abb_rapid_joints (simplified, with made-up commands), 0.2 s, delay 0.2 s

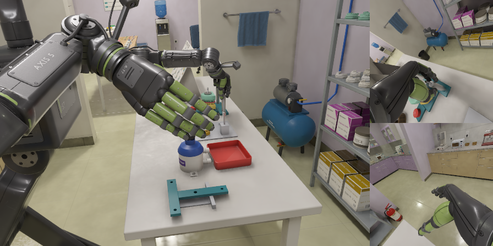R joints 92 80 -60 142 54 -106 141, 418 -345 329, 73 18 -65, 24 -97 0, 96, tips 15 -12 123, 21 106 124, 4 106 125, -13 107 122, -28 104 102. L joints 77 36 -75 63 37 -86 81, 652 370 94, 2 6 -100, -57 -82 -6, 16, tips 13 -30 124, 29 -56 125, 6 -66 125, -10 -42 62, -21 -40 56. Torso joints 436. Base. Camera 355 -784 497, 9 91 -41, 99 -13 -6
T_ROB_R: MoveAbsJ [91.7,79.6,-60.5,142.4,54.4,-105.9,140.6], v10, fine, tool0;
T_ROB_R: g_MoveTo 96.0;
T_ROB_R: Set_thumb [15.0,-12.0,123.1];
T_ROB_R: Set_index [21.1,105.7,124.2];
T_ROB_R: Set_middle [4.0,106.4,125.3];
T_ROB_R: Set_ring [-12.5,106.7,121.6];
T_ROB_R: Set_little [-28.1,104.4,102.2];
T_ROB_L: MoveAbsJ [77.2,36.1,-75.4,63.3,37.5,-86.2,81.3], v10, fine, tool0;
T_ROB_L: g_MoveTo 15.7;
T_ROB_L: Set_thumb [13.4,-29.9,123.8];
T_ROB_L: Set_index [28.7,-55.7,125.0];
T_ROB_L: Set_middle [6.4,-65.6,125.2];
T_ROB_L: Set_ring [-9.9,-42.3,61.8];
T_ROB_L: Set_little [-21.2,-40.4,55.7];
Set_torso [435.9];
Set_base [0.0,0.0,0.0];

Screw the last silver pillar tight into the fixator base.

T_ROB_R: Set_thumb [14.9,-12.0,123.1];
T_ROB_R: Set_index [21.1,105.6,124.2];
T_ROB_R: Set_ring [-12.6,106.7,121.6];
T_ROB_L: MoveAbsJ [77.2,36.1,-75.4,63.2,37.5,-86.1,81.2], v10, fine, tool0;
T_ROB_L: g_MoveTo 2.3;
T_ROB_L: Set_thumb [19.3,-41.0,121.8];
T_ROB_L: Set_index [20.6,-55.8,123.2];
T_ROB_L: Set_middle [2.4,-54.3,123.2];
T_ROB_L: Set_ring [-9.9,-42.3,61.0];
T_ROB_L: Set_little [-20.9,-40.5,55.8];
Set_base [0.1,-0.1,0.0];
